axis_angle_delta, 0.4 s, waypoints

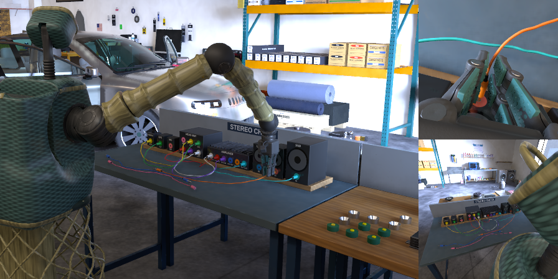R 722 -630 67, 4 -1 -100, 18 98 -1, 11. Camera -1291 -1557 711, 83 51 -22, 53 -85 1

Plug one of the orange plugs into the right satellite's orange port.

position: 1.1 -0.2 -0.1; rotation: -0.18 -0.98 0.05 2.2; gripper: 0.0
